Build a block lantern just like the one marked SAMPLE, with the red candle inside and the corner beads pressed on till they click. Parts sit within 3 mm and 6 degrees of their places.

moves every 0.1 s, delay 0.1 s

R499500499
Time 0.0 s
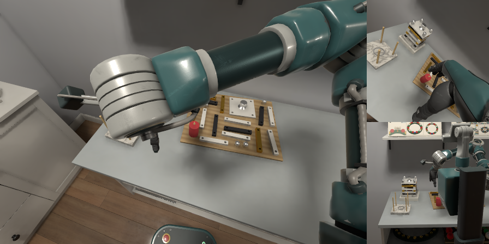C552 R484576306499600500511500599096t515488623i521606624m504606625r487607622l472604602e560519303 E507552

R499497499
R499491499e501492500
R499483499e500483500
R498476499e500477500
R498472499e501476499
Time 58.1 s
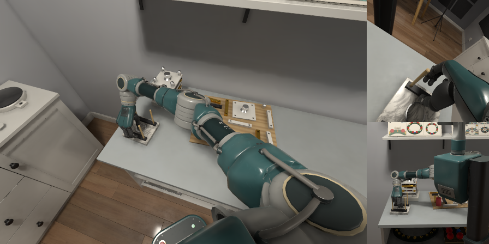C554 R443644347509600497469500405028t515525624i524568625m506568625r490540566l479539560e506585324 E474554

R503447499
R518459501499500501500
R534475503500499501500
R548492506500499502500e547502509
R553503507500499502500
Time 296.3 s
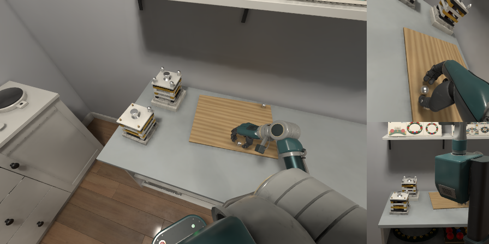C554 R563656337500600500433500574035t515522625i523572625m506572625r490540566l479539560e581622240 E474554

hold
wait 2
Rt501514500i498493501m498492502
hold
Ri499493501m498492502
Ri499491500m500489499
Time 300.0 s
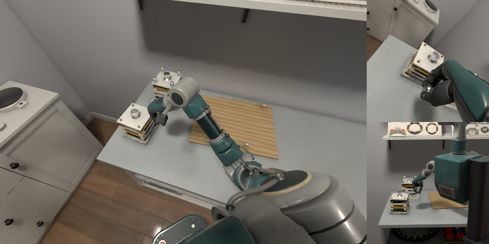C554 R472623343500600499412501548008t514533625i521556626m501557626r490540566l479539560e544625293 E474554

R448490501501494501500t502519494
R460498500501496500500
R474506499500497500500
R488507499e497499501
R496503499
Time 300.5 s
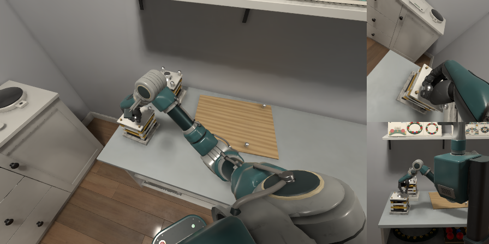C554 R450621344501600500408501540007t516536625i521558626m501558627r490540566l479539560e528621300 E474554

hold
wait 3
R500499498
hold
hold
R500500498
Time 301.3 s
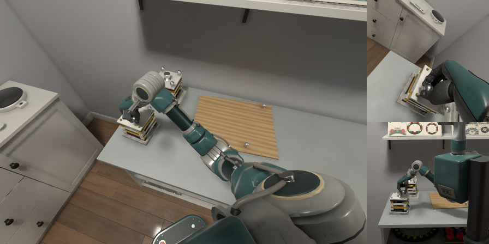C554 R449621344500600500408500540007t516536625i521558626m501558627r490540566l479539560e528621301 E474554

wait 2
R502505497
R505510495
R505513495
R503511497
R501509498
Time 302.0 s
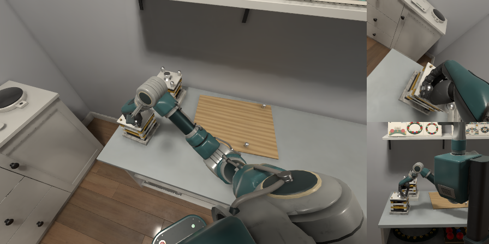C554 R451625343500600500408500540007t516536625i521558626m501558627r490540566l479539560e530622299 E474554

R500506499
R499504499
R499504499
R499504498500500500500
hold
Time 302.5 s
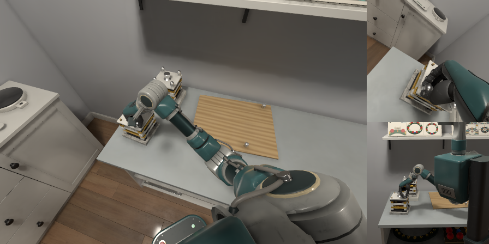C554 R451628343500600500408500540007t516536625i521558626m501558627r490540566l479539560e531623297 E474554

hold
hold
R500500498t499500499i500496499m501496498
R500501499t501500500i500499500m500499500
R500502499t500499500i500501500m500501500
Ri499502500m500502500
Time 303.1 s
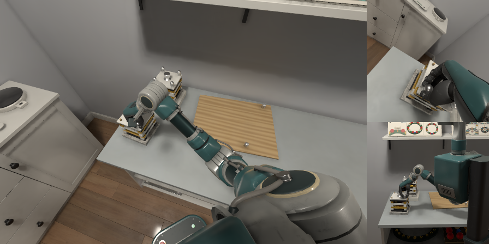C554 R451629343500600500408500540009t515534625i522558626m501559627r490540566l479539560e532624297 E474554

Rt500499500i499503500m500503500
R499499499t500497500i500503500m500503500
R499495499t500492499i501508499m500508499
R499490499t499488499i502512499m502512499
R498485500i502510499m502510499
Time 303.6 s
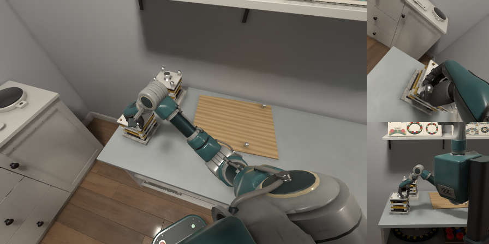C554 R451629343500600500408500540017t516531625i521563626m501563627r490540566l479539560e532624297 E474554

R496483501i502505500m504504500
R490484505
R486488507m503499500
R487493507
R490499504e497494508
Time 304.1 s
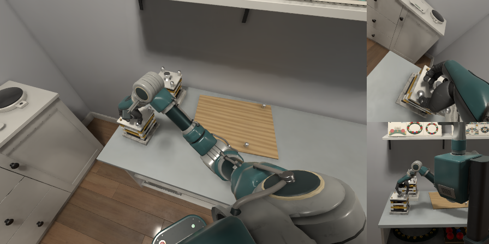C554 R448622345500600500408500540036t515521624i524572625m505572626r490540566l479539560e527620301 E474554

R495503501e503497505
R499505500
R500506498
R499508498
R499508498t500501500
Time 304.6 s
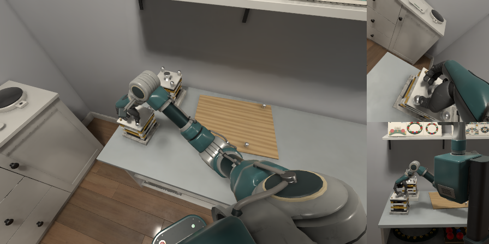C554 R445623347500600500408500540036t515521624i524572625m506572626r490540566l479539560e527619303 E474554

R499510499
Rt501503500
hold
R500508499t502504500
Rt502505500
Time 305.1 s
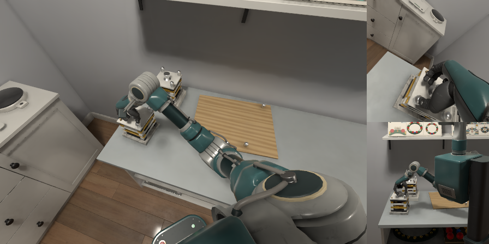C554 R445624347500600500408501540038t514519624i524572625m506572626r490540566l479539560e526619304 E474554

R500506498
R503495498t502505500
R510484498t502505500
R527483497
R545491495501499501500t499499500
R555501494t499498500
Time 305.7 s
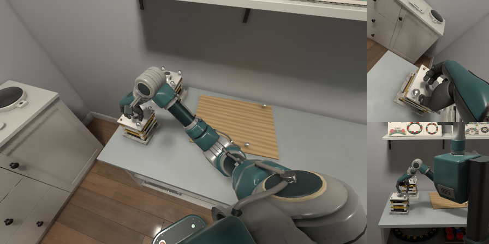C554 R453619346500600500408500540033t516524624i524572625m506572626r490540566l479539560e530618304 E474554

R555506495500498500500
R554509495e544505482
R554509495
R554509494499499499500t500499500
R555510495
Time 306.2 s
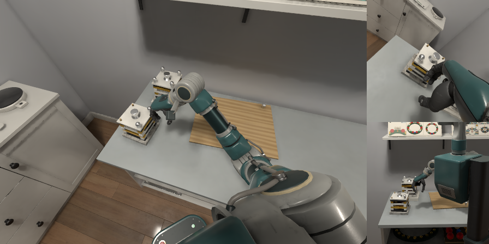C554 R481622344500600501407499538035t515522624i524572625m506572626r490540566l479539560e553622296 E474554

R555510495500499500500e543497472
R555511495500499500500e540496470
R554511495e537494469
R554512495500499499500e534492469
R554512495500499499500e530492468
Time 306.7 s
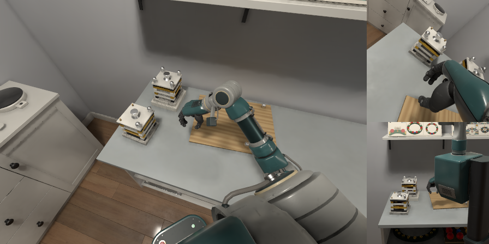C554 R509628342499600500407499536035t515522624i524572625m506572626r490540566l479539560e575620281 E474554

R554512494e526492468
R554513494499499499500e521492469
R554513494e517493471
R554514494500498499500
R554514494
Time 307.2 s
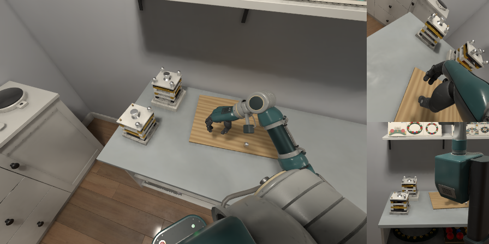C554 R537634339500600500406500534035t515522624i524572625m506572626r490540566l479539560e587616265 E474554

R554514494
R553514494499499500500
R552514494
R549515495500499499500
R534520496500499499500
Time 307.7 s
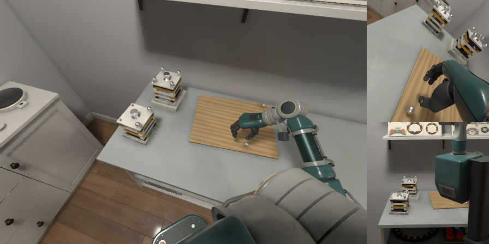C554 R564642337499600500405499532035t515522624i524572625m506572626r490540566l479539560e593613254 E474554

R518523497
R506516498e496504499
R501506499
hold
hold
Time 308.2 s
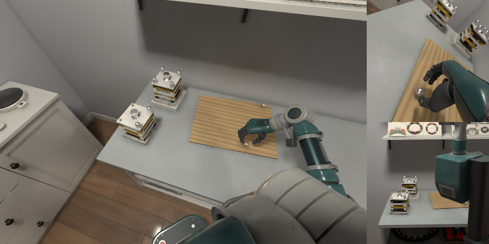C554 R572649337500600500405500531035t515522624i524572625m506572626r490540566l479539560e592613251 E474554

hold
hold
R499499500
R499499501
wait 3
R498509498
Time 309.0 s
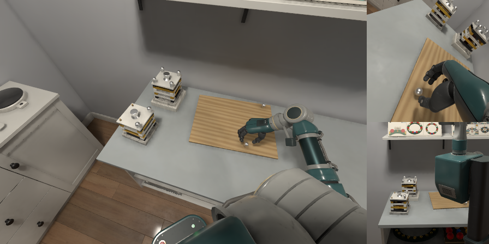C554 R571649337500600500405500531035t515522624i524572625m506572626r490540566l479539560e592613252 E474554

R498519497
R498522497
R499518498
R499511499
hold
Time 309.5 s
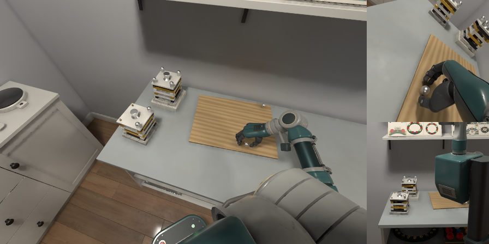C554 R571657336500600500405500531035t515522624i524572625m506572626r490540566l479539560e591615251 E474554

hold
R500499499
hold
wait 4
Rt501515500i498493501m498491501
Rm497492501
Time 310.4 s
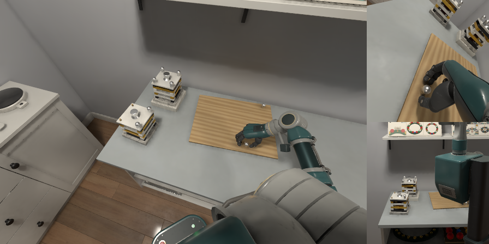C554 R571658336500600500405500531035t515522624i524572626m506572626r490540566l479539560e590615251 E474554

Ri498493501m498491501
Ri499490499m500490498
Ri499491499
Rt500503499i499488498m501490497
R500500499t500507498i499487497m501488496
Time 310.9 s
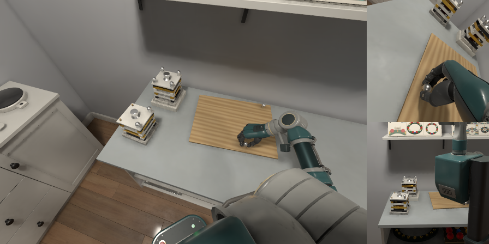C554 R571658336500600500405500531012t516533625i521561627m504559626r490540566l479539560e590615251 E474554

Rt500512497i499487496m500488496
Rt500518495m500488495
Rt500523493
R499500499t500527491m501492495
hold
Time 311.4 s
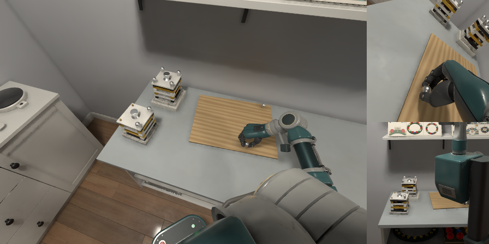C554 R571658336500600500405500531010t516531626i521557626m503554626r490540566l479539560e590615251 E474554

hold
hold
hold
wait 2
R497486500
R492472501
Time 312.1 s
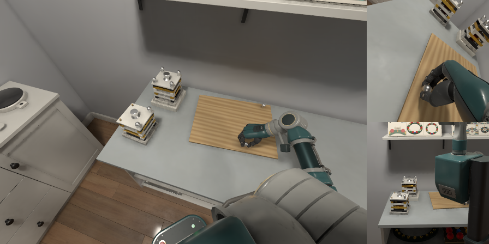C554 R571658336500600500405500531010t515533625i521558626m503556626r490540566l479539560e590615251 E474554

R479464503
R464467504
R453473506500501500500
R448480506
R446484507
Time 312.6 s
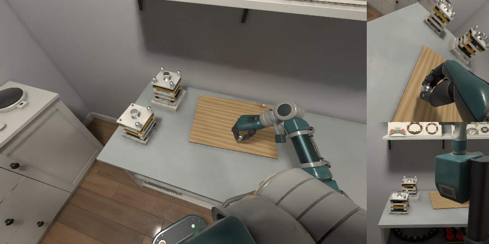C554 R558643338500600500405500531010t515533625i521558626m503556626r490540566l479539560e591614254 E474554

R445484506500501500500
R445484506
R445484506501501501500e484508527
R445484506e480508529
R445485506e478507531
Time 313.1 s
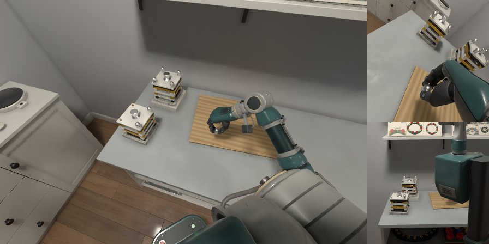C554 R531635341501600500406501533010t515533625i521558626m503556626r490540566l479539560e586617267 E474554

R445485506500501500500e476506533
R445485505
R445485504501501501500
R445486505
R445486505
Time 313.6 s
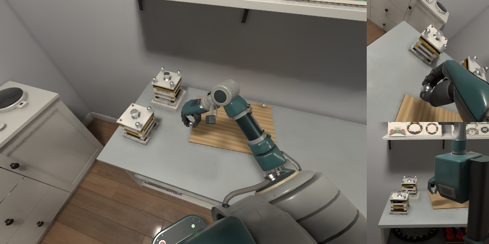C554 R503628344501600500406501535010t515533625i521558626m503556626r490540566l479539560e573620284 E474554

R445486505500501500500
R445487504e455502525
R445487504
R445488504501501501500
R446488505
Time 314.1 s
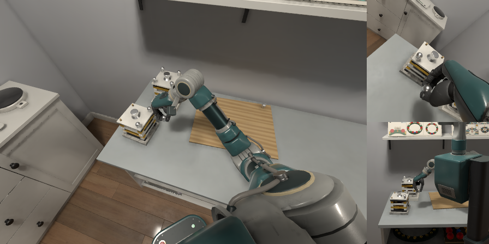C554 R476622347501600499407501536010t515533625i521558626m503556626r490540566l479539560e551620299 E474554

R446488504
R445488504500501500500
R445489504
R445490504501501500500e460482514
R447495504e472477519
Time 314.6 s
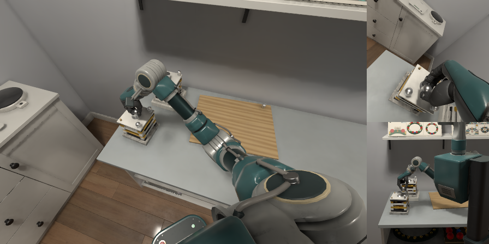C554 R448616351501600499407501538010t515533625i521558626m503556626r490540566l479539560e527614308 E474554

R453503504501501501500e484474521
R470515503e497484514
R487522501e503497503
R498518499
hold
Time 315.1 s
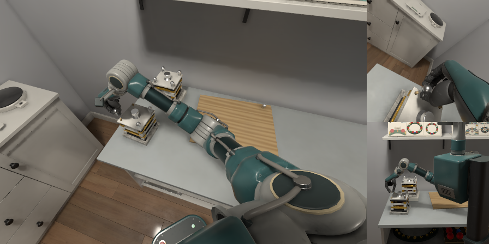C554 R429619353501600500408501539010t515533625i521558626m503556626r490540566l479539560e520605315 E474554

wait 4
R500500498
hold
hold
hold
R501505499
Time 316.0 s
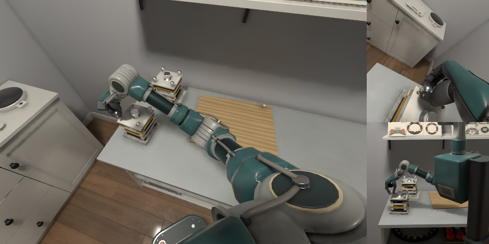C554 R429622353500600500408500539010t515533625i521558626m503556626r490540566l479539560e520606315 E474554

R501510499
R501513499
R500511499
R500509499
R500505498
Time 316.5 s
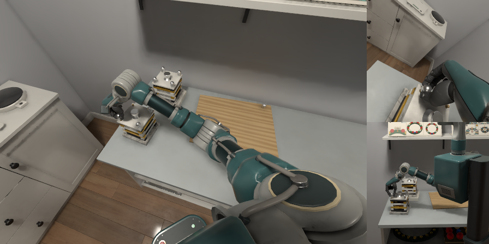C554 R429627353500600499408500539010t515533625i521558626m503556626r490540566l479539560e521608313 E474554

R500504498
R500505499
hold
hold
hold
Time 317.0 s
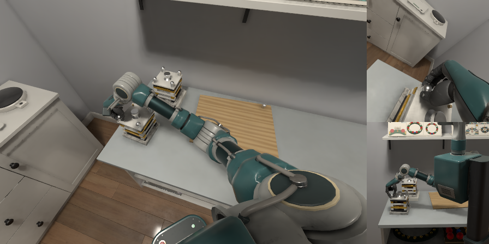C554 R429628353500600500408500539009t515533625i521559626m503557626r490540566l479539560e522609313 E474554

R500501499t498502499i499494498m500499499
R500502499t499500500i500499500m500499500
Rt500499500i500501500m500501500
Rt501499500i500502500m500501500
Rt501499500i499503500m500502500
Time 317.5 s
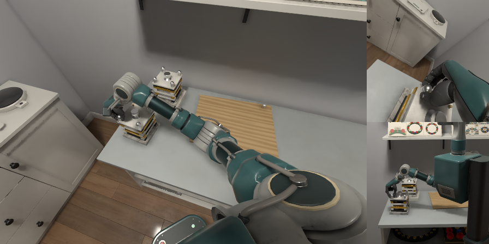C554 R429629353500600500408500539013t515531626i521560627m503558626r490540566l479539560e522609313 E474554

R500500498t500498500i499503500m500503500
R499495498t500494499i500508499m501508499
R499490499t500490499i502512498m502513499
R497484500t500492499i502509499m502510500
R495483500i502504500m502506500
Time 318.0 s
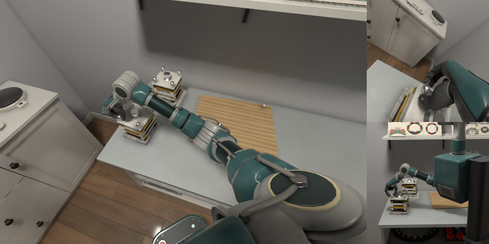C554 R429627353500600500408500539030t515524625i522570625m504569625r490540566l479539560e521609313 E474554

R491484502
R487488505i501499500
R487494505
R491499503
R496503500
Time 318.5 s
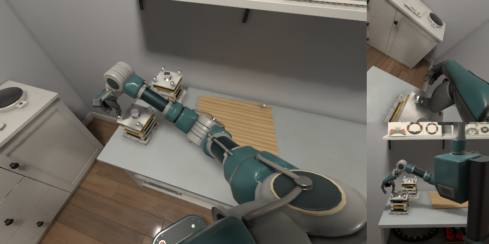C554 R424621356500600499408500539036t515521624i523572625m506572625r490540566l479539560e516604315 E474554

R499505500
R499507499
R499507499
R500508498t500501500
R500510498
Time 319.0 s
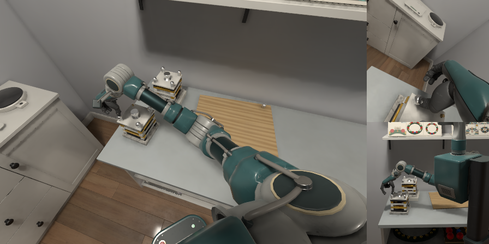C554 R423623356500600500408500539037t515520624i524572625m506572625r490540566l479539560e515605315 E474554

R500510499
Rt501503500
Rt501504500
hold
R500506498t501505500
R502493499
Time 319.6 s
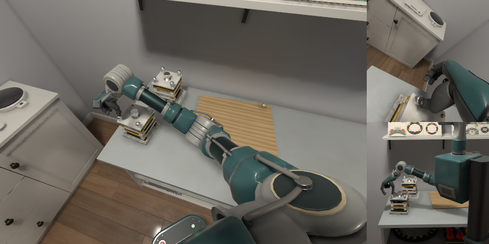C554 R423624357500600499408500539038t515519624i524572625m506572625r490540566l479539560e514604316 E474554

R506478500501502500500t501506500e507491509
R521468504501507501500t500503500e518491512
R538470506501512501500t500499500
R551485509500515500500
R555498511500516500500t500497500
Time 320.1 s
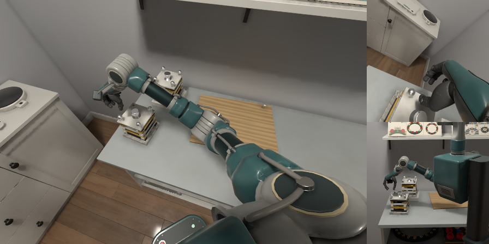C554 R432614358500600500412500547032t515524624i524572625m506572625r490540566l479539560e522602318 E474554

R557507512499517500500
R556509511500518500500
R556508511500518499500
R557508511500517499500
R557508512500517499500
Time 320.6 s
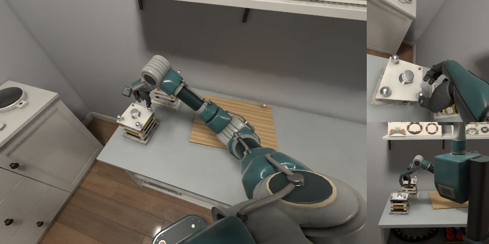C554 R460616364499600500430499571035t515522624i524572625m506572625r490540566l479539560e543607315 E474554

R557508512500517499500
R557508511500518499500
R557508511500518499500
R556508511500517500500
R556509511500517500500
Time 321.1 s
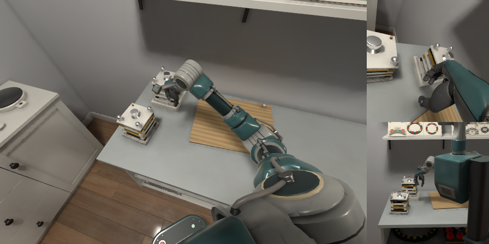C554 R490620370500600500456500590035t515522624i524572625m506572625r490540566l479539560e563608307 E474554

R557509511500517499500
R557509511500517499500
R557509511500518499500
R557510511500518499500
R557511511500517499500
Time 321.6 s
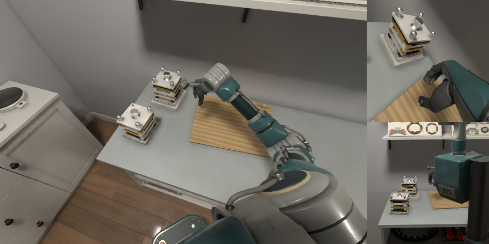C554 R519624377500600500485500599035t515522624i524572625m506572625r490540566l479539560e579606298 E474554

R557511511500517499500
R557510510500517499500
R556510510500517499500
R556511510501518499500
R556512510501518499500
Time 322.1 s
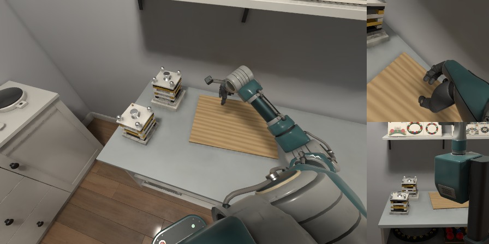C554 R548630383500600500515500599035t515522624i524572625m506572625r490540566l479539560e589603290 E474554

R556512510500517499500
R557511511500517499500
R556510511500517499500
R556511510501517499500e502494503
R556511510501517499500
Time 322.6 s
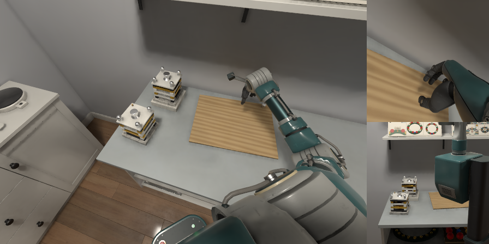C554 R578636389500600500545500589035t515522624i524572625m506572625r490540566l479539560e591602288 E474554

R556510510501518499500
R555510511500518499500
R551512510500516499500
R537518507500511499500
R520522502501506499500
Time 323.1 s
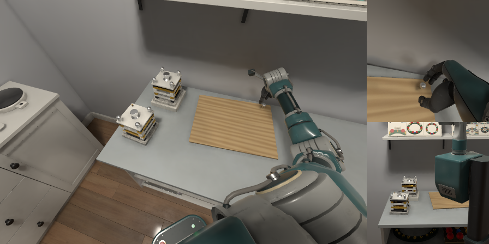C554 R606643395500600500570501571035t515522624i524572625m506572625r490540566l479539560e589599293 E474554

R507516500501503499500
hold
hold
hold
hold
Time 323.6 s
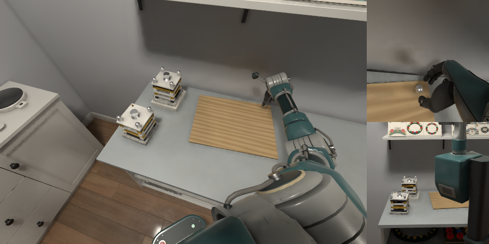C554 R612649397500600500574500567035t515522624i524572625m506572625r490540566l479539560e587600295 E474554

R499499498
R499504500
R499513503
R499519504
R499520503
R499514500
